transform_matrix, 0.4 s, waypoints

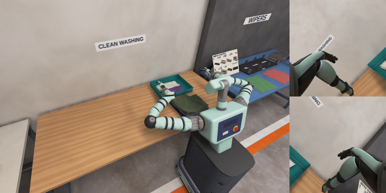R 582 -248 252, 71 1 -71, 71 0 71, 81, tips 13 -11 103, 18 90 104, 3 89 105. L 562 270 253, 71 0 -71, -71 0 -71, 81, tips 13 11 103, 18 -89 104, 3 -89 106. Base. Camera -368 800 1064, 70 -29 -65, -40 -92 -2
right matrix: -0.008 0.707 0.707 0.582 1.000 0.003 0.008 -0.248 0.004 0.707 -0.707 0.252; gripper: 0.081; thumb: 0.013 -0.011 0.103; index: 0.018 0.090 0.104; middle: 0.003 0.089 0.105
left matrix: 0.005 -0.707 0.707 0.562 -1.000 -0.002 0.004 0.270 -0.001 -0.707 -0.707 0.253; gripper: 0.081; thumb: 0.013 0.011 0.103; index: 0.018 -0.089 0.104; middle: 0.003 -0.089 0.106
base: 0.000 0.000 0.000

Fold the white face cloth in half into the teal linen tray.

right matrix: -0.007 0.706 0.708 0.580 1.000 0.002 0.007 -0.249 0.003 0.708 -0.706 0.254; middle: 0.003 0.090 0.105
left matrix: 0.006 -0.706 0.708 0.559 -1.000 -0.002 0.005 0.270 -0.002 -0.708 -0.706 0.255; middle: 0.003 -0.089 0.105
